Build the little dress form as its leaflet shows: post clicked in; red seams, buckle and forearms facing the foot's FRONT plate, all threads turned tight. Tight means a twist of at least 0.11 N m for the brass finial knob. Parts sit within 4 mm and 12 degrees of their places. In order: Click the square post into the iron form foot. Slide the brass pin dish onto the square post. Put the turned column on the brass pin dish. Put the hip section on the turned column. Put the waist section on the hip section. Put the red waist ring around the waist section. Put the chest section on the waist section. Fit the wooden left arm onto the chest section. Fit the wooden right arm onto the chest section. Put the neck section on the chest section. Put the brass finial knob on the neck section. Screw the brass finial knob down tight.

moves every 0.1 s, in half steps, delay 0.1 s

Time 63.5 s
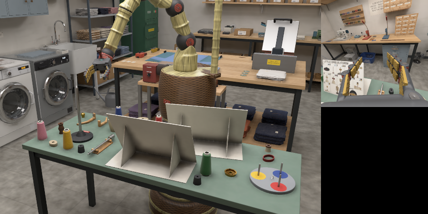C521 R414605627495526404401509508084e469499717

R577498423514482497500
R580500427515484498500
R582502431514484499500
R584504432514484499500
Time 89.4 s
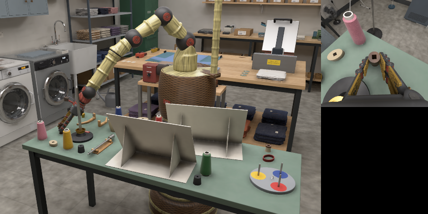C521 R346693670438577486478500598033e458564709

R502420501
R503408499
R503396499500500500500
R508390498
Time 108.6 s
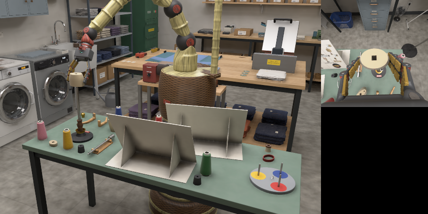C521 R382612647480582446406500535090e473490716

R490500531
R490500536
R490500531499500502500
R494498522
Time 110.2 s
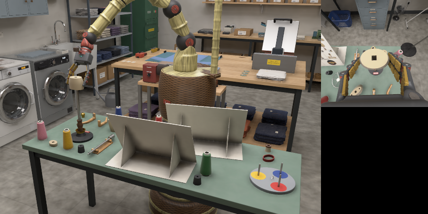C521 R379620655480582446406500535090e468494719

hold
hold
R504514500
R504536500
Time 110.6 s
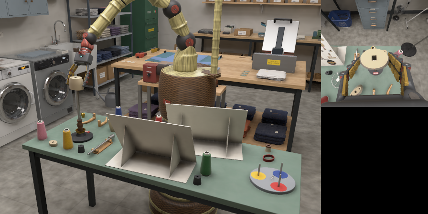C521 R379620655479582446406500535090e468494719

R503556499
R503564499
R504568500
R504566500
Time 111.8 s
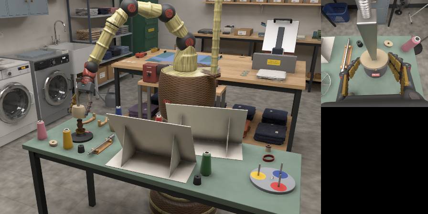C521 R379664655480582446406500535090e452521714

R503512499
R503510499
R503504499
R503498499500500500522
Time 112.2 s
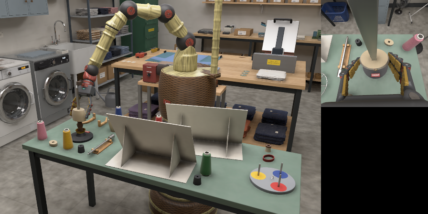C521 R379668655480582446406500535090e451525713

hold
hold
hold
hold
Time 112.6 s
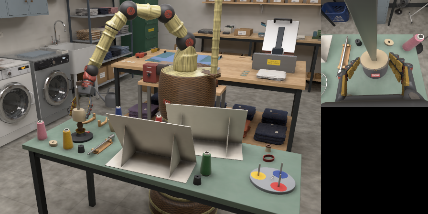C521 R378668655480582446406500535098e451525713

hold
hold
hold
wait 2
R507482511
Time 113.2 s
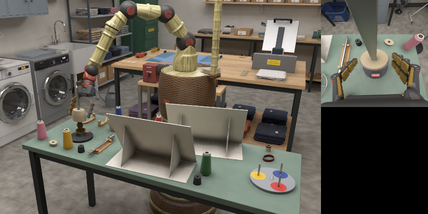C521 R379668655480582446406500535112e451525713

R511464523
R516444535
R520432540
R516422535
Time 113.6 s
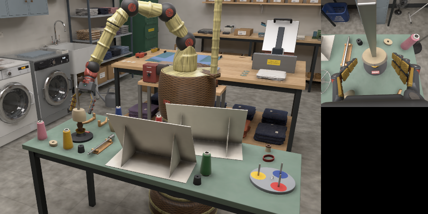C521 R380661660480582446406500535112e454519716

R514418527
R509410515
R506402506
R503398502
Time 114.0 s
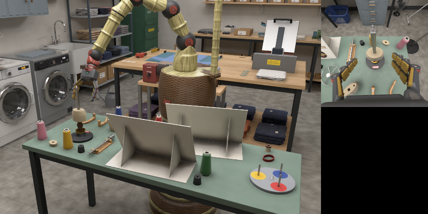C521 R383643666479581446407500535112e461505722

R503404499
R503424499
R503450499
R503474499
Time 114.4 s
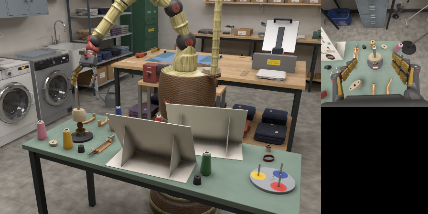C521 R383624666479582446406499535112e469493724

hold
hold
R503496499 B500499501
B501494508
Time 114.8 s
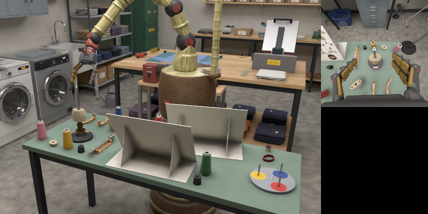C521 R383621666480582446406500535112e470492725

B504484522
B508474537
B510464550
B512456560
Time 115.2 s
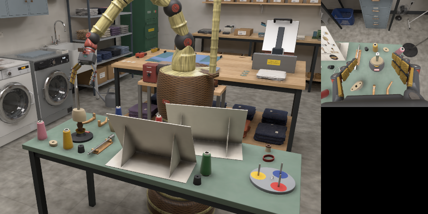C521 R383621659483582445404500529112e466492723

B515452567
B516450571
B515450570
B514453565
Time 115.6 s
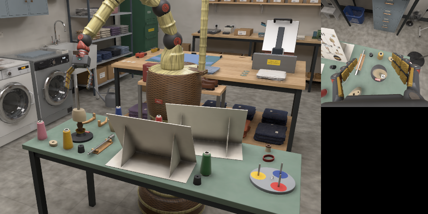C521 R384621639494582443400500510112e453492718

B512459557
B509467546
B506476532
B503487517
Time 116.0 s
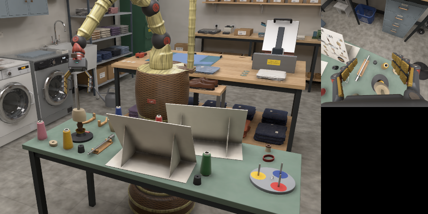C521 R388622622504582443400500492112e444492711

hold
hold
hold
hold
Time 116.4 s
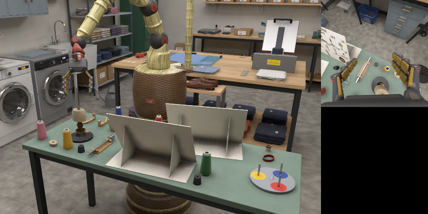C521 R390621619506582443401500489112e442491710

R496500502500500500460
R493510503504494500460
R486524503508488502460
R474542505512480503500
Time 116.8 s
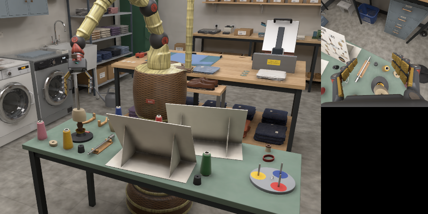C521 R389622619507583444401500487112e441493710

R465558507517474503500
R460564508520472505462
R462564509521472508500
R462560509523474509500
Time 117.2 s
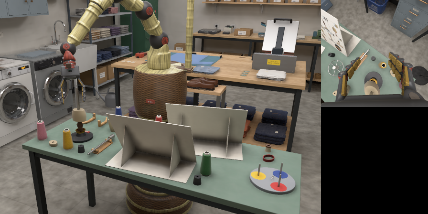C521 R381635620514589457405500469089e431503702

R462558512524478510500
R460560511525478513500
R460562511525478513500
R460560511526482516500
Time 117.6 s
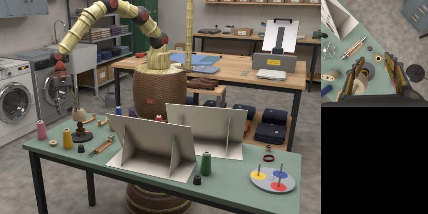C521 R372649622515596476412502452068e424517694

R459558513528486519500
R460556511527486521500
R462556512527486521500
R462556512527486521500
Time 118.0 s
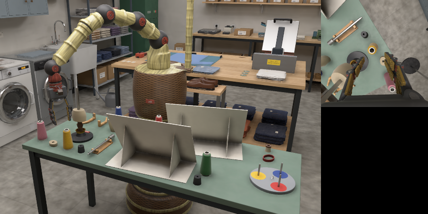C521 R362663624505600498419503442068e420531686

R462554512526488523500
R463554515526492527500
R466552514524492529500
R468546511521492527500
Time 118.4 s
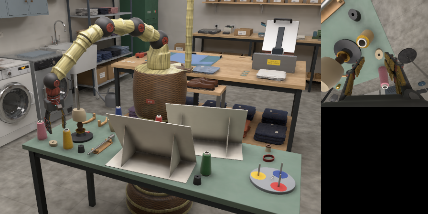C521 R353676627489598518424503436068e420547678

R470540510519494523500
R479528508515496518500
R489518507509496512500
hold
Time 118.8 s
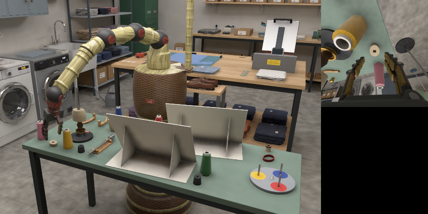C521 R346686629473591531426501433068e422561673

R503498502
hold
hold
hold
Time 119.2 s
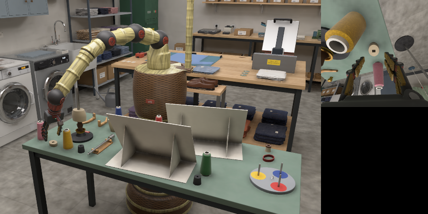C521 R346687629470590532427500432068e422562673

hold
hold
R503496502502500501500
hold
R503496499
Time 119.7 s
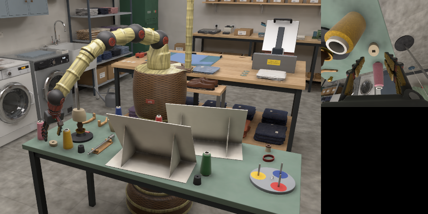C521 R346687629470590532427500432068e422563673

hold
R503498502
R503508507
R502522508
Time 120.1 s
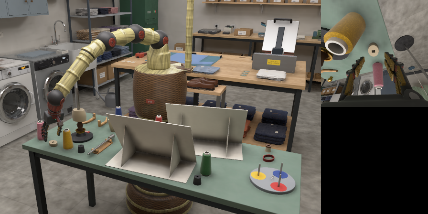C521 R346688629470590532427500432068e422563673

R500532507
R499534506497500501500
R500530507
R500522507
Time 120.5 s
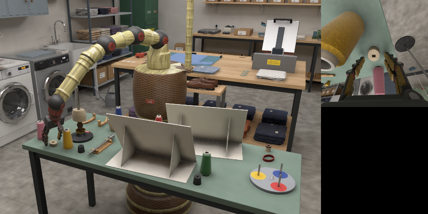C521 R345696630470590532427500432068e421569673

R501510505
hold
hold
R504502505501500498462
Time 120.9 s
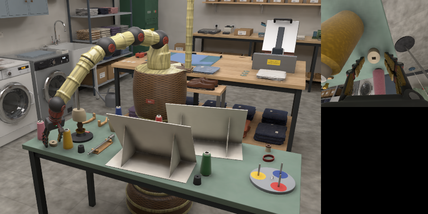C521 R345698630470590531427499432068e421571673

hold
hold
hold
hold
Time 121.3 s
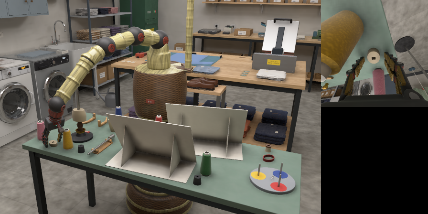C521 R345698630470590531427499432067e421571673

R506502506
hold
hold
hold
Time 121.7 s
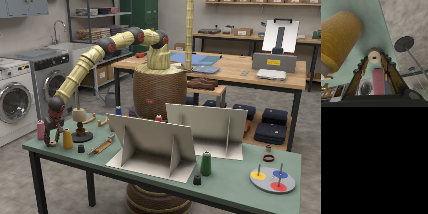C521 R344697630470590531427498432041e421571673

hold
hold
hold
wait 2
R508482510
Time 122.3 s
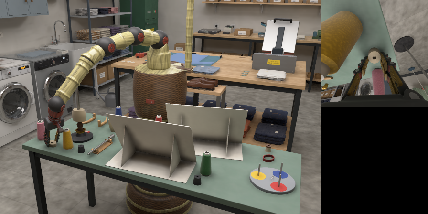C521 R344697630470590531427498432040e421571673

R508458510
R501430503
R503414502
R503400502
